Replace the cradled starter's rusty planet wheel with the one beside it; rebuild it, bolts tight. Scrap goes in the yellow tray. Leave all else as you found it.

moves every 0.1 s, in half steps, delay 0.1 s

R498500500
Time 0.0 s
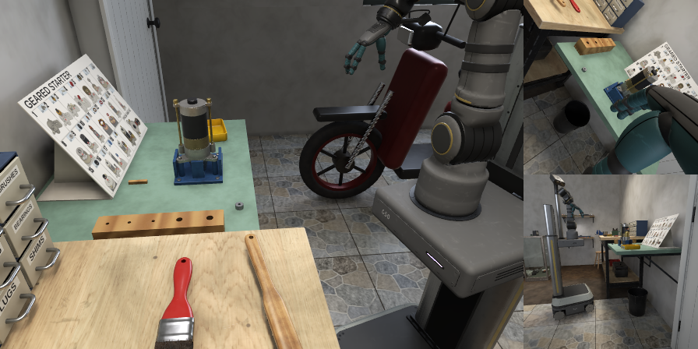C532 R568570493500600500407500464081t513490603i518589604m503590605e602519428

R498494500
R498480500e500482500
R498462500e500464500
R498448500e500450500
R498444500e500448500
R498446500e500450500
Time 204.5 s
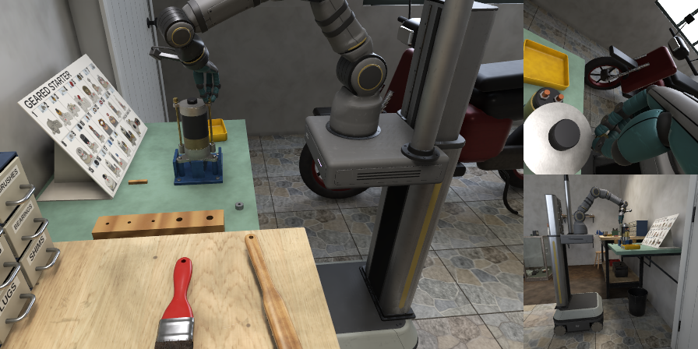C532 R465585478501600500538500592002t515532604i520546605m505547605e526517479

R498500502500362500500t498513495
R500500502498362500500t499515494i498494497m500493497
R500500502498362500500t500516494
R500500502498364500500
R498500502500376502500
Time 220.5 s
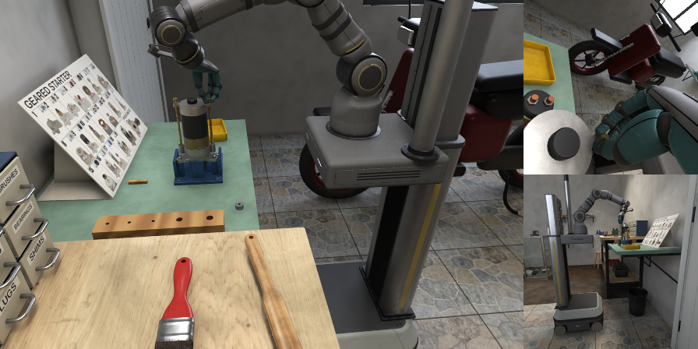C532 R465585478501600500556500583003t514531604i520547605m505547605e525519478

R498500502498370500500
R498500502500370502500
R500502502500370502500
R500502502500370500500
R498502502498374500500
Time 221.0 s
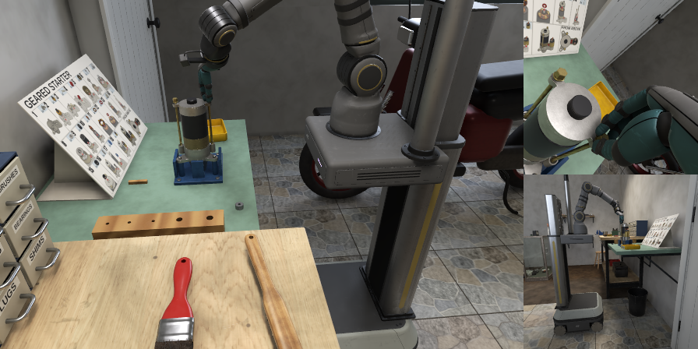C532 R465585478500600500457500590003t513531604i520546605m505547605e546508484

R498502502498382500500
R498502500498392500500
R498502500498404500500
R496502502498416500500
R496502502498424502500t498514495
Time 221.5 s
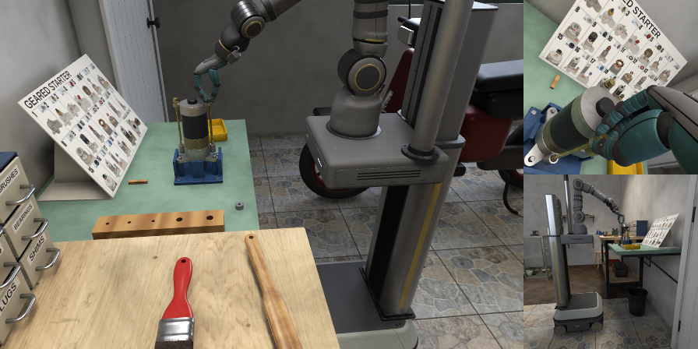C532 R466585478501600500402501521003t514531604i520547605m505547605e562505488

R496502502498426500500
R496502502498424500500
R496502502498420500500
R496502500498416500500
R494502499498400500500
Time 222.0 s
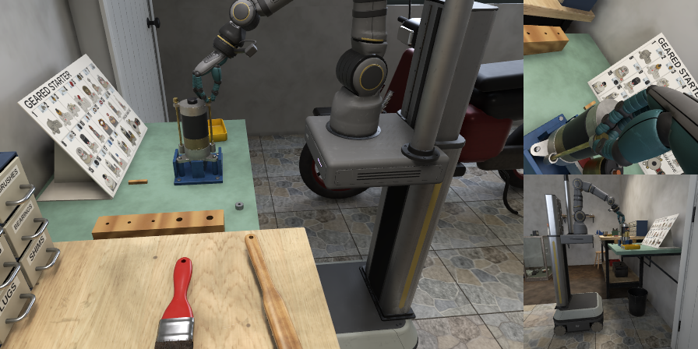C532 R466585478501600501408501461003t513531604i520547605m505546605e559505490

R494502499498384500500m500496499
R494502499496372500500
R496500500496368498500
R496500498496368498500
R496500498498368498500e393554485
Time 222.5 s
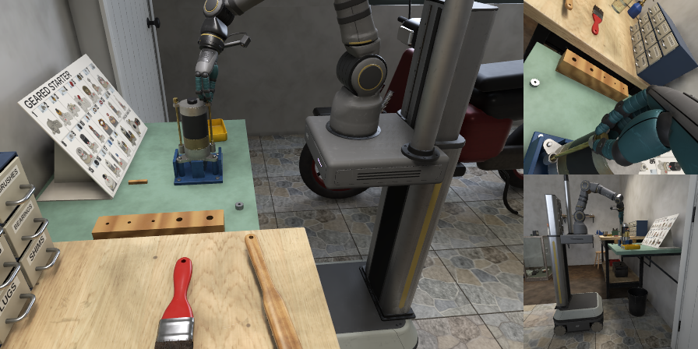C532 R466584478500600501473501404003t513532604i520547605m505546605e540509487

R498500498498368498500
R498500498498368498500
R498500500498368498500
R498500498498368498500
R500500498500368498500e463536491
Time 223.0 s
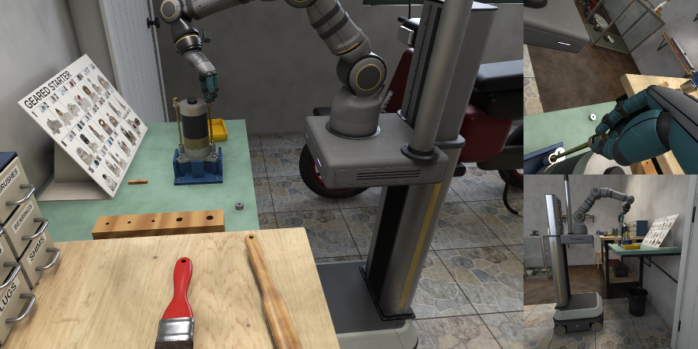C532 R465584478500600500569500428003t513532604i520547605m505547605e520521485

R500500498500376500500e477522503
R498496500500414500500
hold
Re497502506
hold
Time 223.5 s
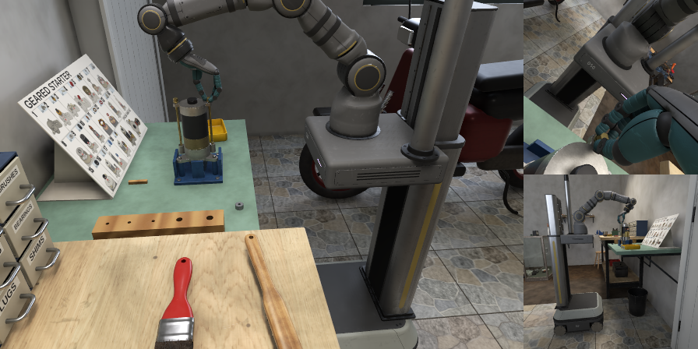C532 R465584478500600500600500499003t512532604i520547605m505547605e515526484

R500496502500500500500
hold
hold
Rt499509496i499496498m500496498
Rt500503499i500499499m500499499
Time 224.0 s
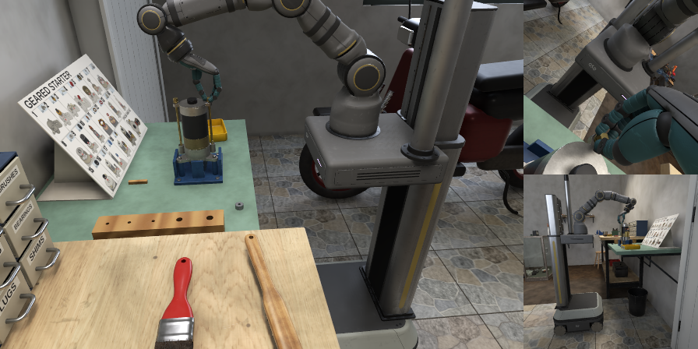C532 R465584478501600500600499499002t512532604i520547605m505547606e515526485

Rt500499500i500501500m500501500
Rt500499500i500501500m500501500
Rt500498500i500502500m500502500
Rt500497500i500502500m500503500
Rt500496500i500504500m500504500
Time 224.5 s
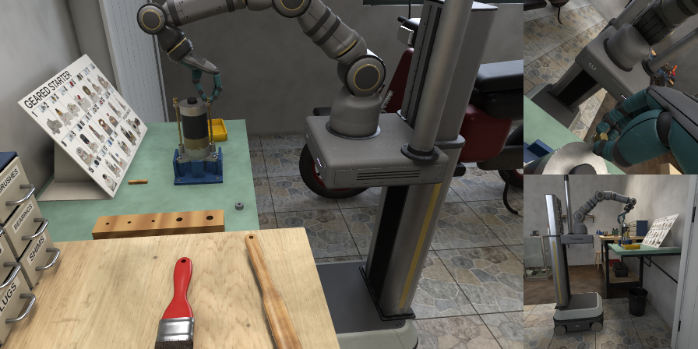C532 R465584478501600500600499499006t512530604i520549605m505549606e515526485

Rt500497500i500503500
Ri500501500
Rt501499500
R500500500500508500500m500500499
R500500500500546500500
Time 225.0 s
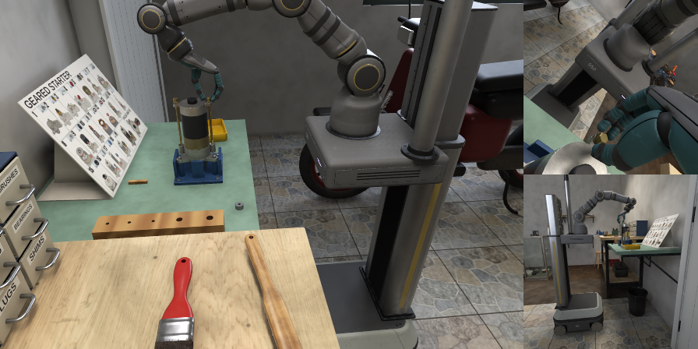C532 R465584478501600500600499499013t512527604i520552605m505553606e515526485

R500502502500590500500
R500500504500620500500
R500500502500630500500
R502498500500632500500i500501500
R502500500500634500500
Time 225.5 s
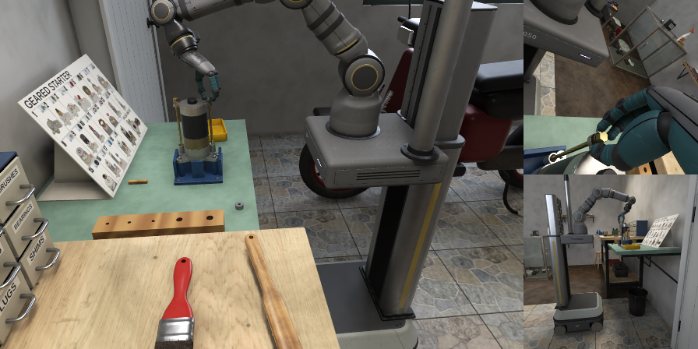C532 R465584478500600500572500430013t513527604i520552605m505553605e519522490

R500500502498634500500
R500500502498632500500
R500498502500632500500
R500500502500630500500
R500500500500632500500
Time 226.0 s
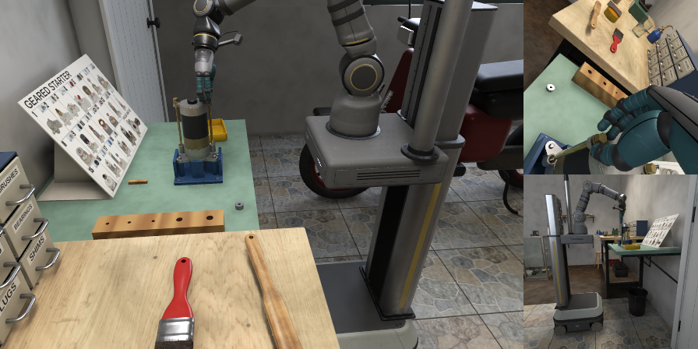C532 R465584478501600500474500403014t513527604i520553605m505553605e538510491

R500500502500628500500
R500500500502616500500
R500500502502602500500
R498500500500592500500
R498498500500584500500
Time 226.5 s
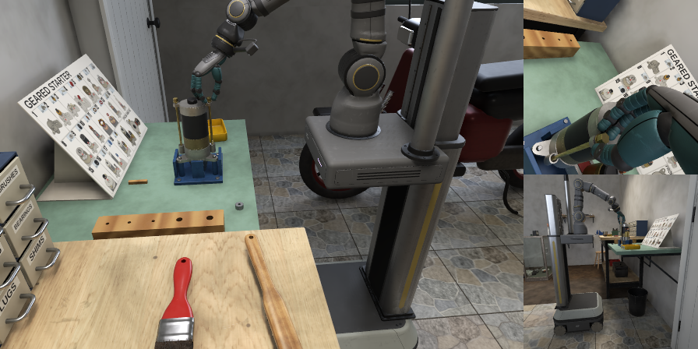C532 R466585478501600500407501463014t513527604i520553605m505553605e558505489

R496500500500578502500
R496500500500576502500
R498500500500582500500
R498500502500592500500
R496498503502600500500
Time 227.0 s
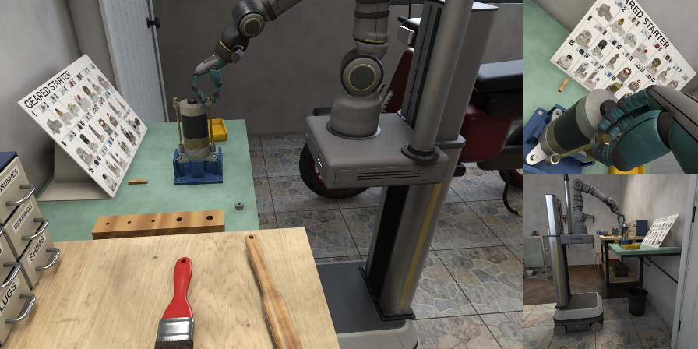C532 R466585478502600500403502525014t513527604i520553605m505553605e562505486

R496500503502612502500
R496500502502618502500
R498500502502588502500
R498500502502546500500
R500498502500514500500
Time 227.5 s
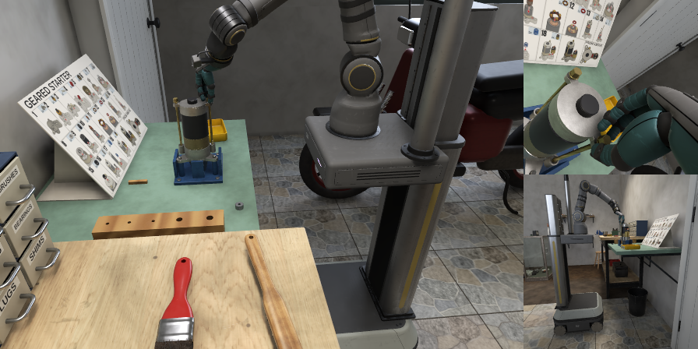C532 R465585478501600500448500586014t513527604i520553605m505553605e548507486

hold
R500500502
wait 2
Rt500504500i500496500m500496500
hold
R500500500m500496500
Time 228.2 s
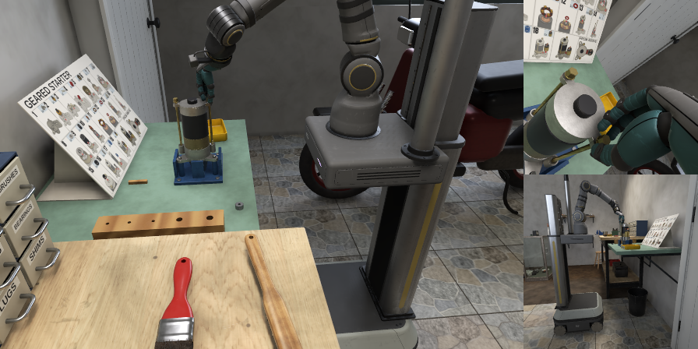C532 R465585478501600500451501587013t513527604i520552605m505552605e546507486

Rt500499500i500496500m500496500
R500500502i500496500m501500500
R500500502i500496500
Ri500495500m500501500
Ri500497500m500499500
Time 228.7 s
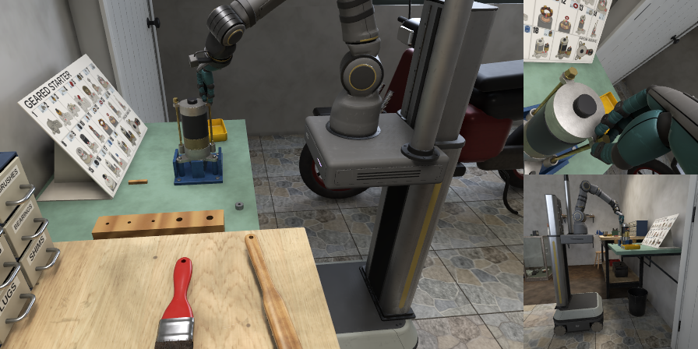C532 R465585478501600500451501587008t513528604i520546605m506549605e546507486

Rt500505499i499499499m499497499
Rt500506499i499499499m500496499
R500500500500478500500
R500500500500434500500t501506499i499497499m500496499
R500498502498400500500t501507498m499496498
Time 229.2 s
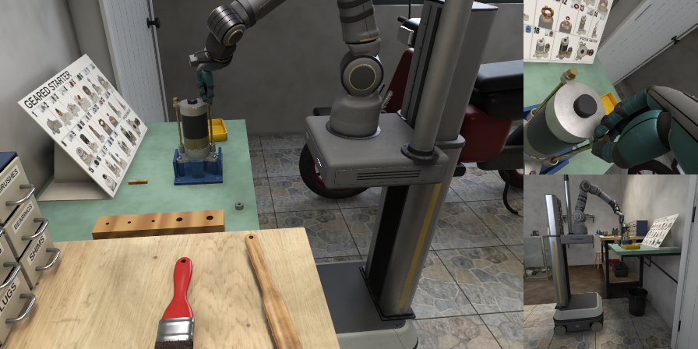C532 R465585478501600500448501585005t513530604i520545605m506548605e547507486

R502498502498388500500m499496498
R500500502498392500500t499508497i499496498m500496498
R500498502500402502500t499509497i499495498m500496498
R498498502500414502500t499509497i499494498m500495498
R498498504500422502500
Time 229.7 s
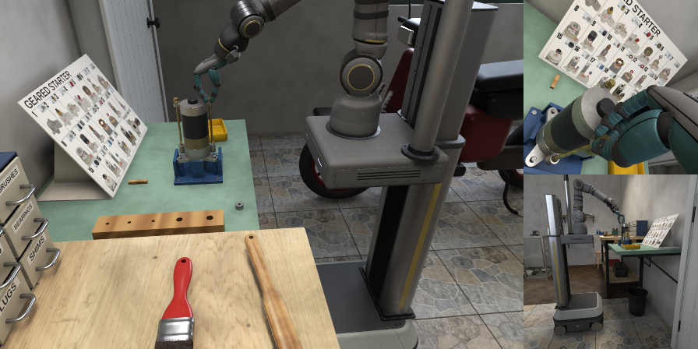C532 R466585478502600499403502522003t514531604i520545605m505547604e562505485

R498498504500424500500t498510496
R498498504500420500500
R498500504498416500500
R498500504498408500500
R496500502498392500500
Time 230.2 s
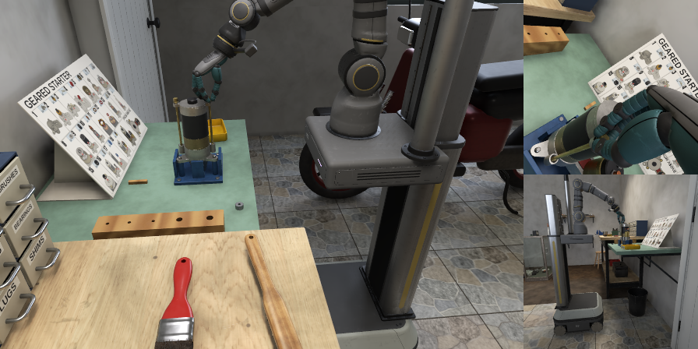C532 R466584478501600501408501461002t514531604i521544605m505547605e559505489

R496498502498394500500
R496496502496428500500
R498496502
Rt496510496i498497498
hold
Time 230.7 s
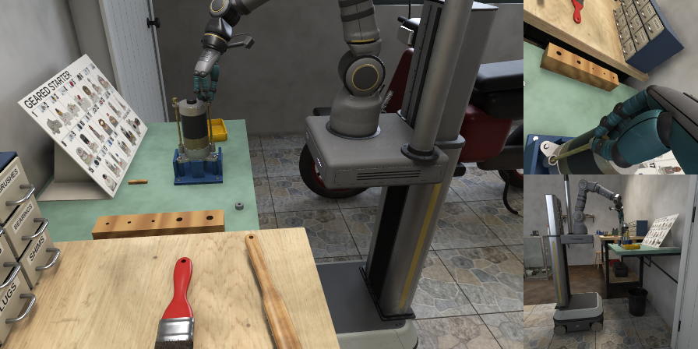C532 R466584478500600500449500414002t514531604i520543605m505547605e547507490

hold
R498498502500454500500
R498498502500408500500
R496498502500376498500
R496498500500370498500
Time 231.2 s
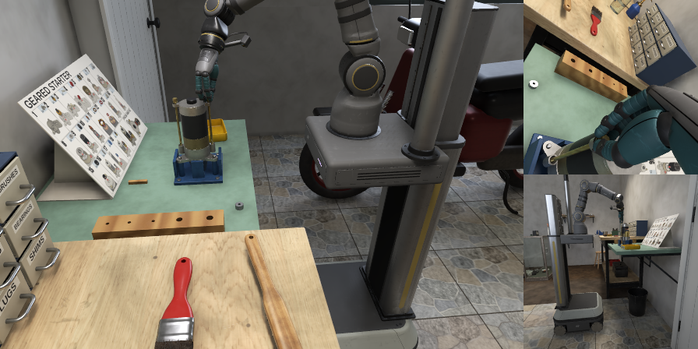C532 R466584478500600500471500404002t513531604i520544604m505548605e542509490

R496498500498368498500
R498498498498368498500
R498498498498368498500
R498498498500368500500
R498498498500368500500
